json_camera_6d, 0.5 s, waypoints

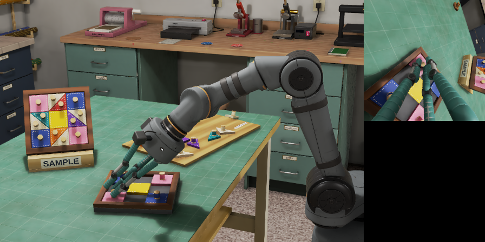R -165 162 1312, -69 69 22, -72 -64 -27, 16. Camera 641, -2 -94 -34
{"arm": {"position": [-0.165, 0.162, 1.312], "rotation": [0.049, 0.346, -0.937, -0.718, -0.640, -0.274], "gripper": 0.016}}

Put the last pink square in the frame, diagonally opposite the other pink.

{"arm": {"position": [-0.165, 0.163, 1.313], "rotation": [0.049, 0.345, -0.937, -0.718, -0.641, -0.273], "gripper": 0.031}}
